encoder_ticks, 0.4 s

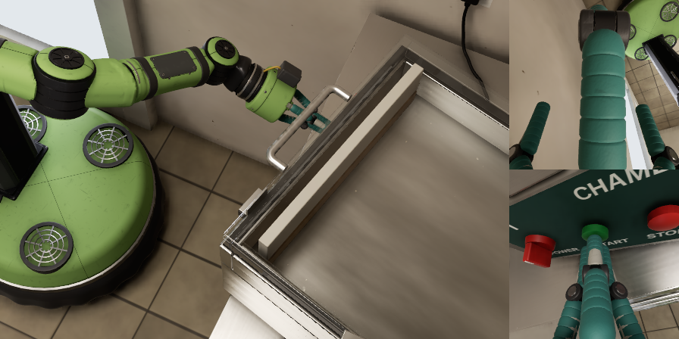R joints 82 -6 -119 55 -159 51 -73, 717 55 87, 90 5 -42, 6 -100 0, 2. L joints 145 -17 142 68 -147 -90 -26, 516 248 391, 0 0 -100, 0 -100 0, 102. Torso joints 819. Camera 891 -638 1378, -18 40 -90, 91 42 1
2978,1985,691,2676,234,2623,1213,2,3695,1855,3668,2818,372,1019,1758,102,819

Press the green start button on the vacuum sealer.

2968,1972,690,2625,242,2589,1197,0,3688,1859,3668,2808,372,1016,1761,102,819
